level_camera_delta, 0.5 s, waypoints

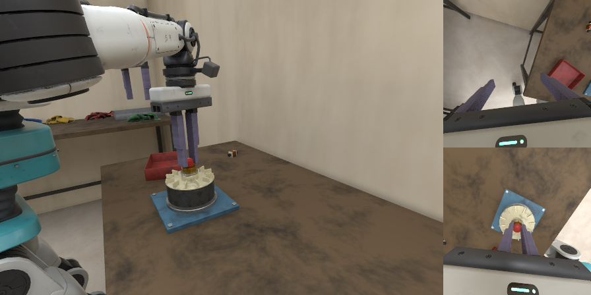R -86 175 496, 0 100 0, -71 0 -71, 20. L -351 53 968, 0 100 0, 78 0 -63, 128. Base. Camera 292, -1 29 96, 100 5 0

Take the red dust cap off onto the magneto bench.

R499470500500500500480 L500500500 B500500500
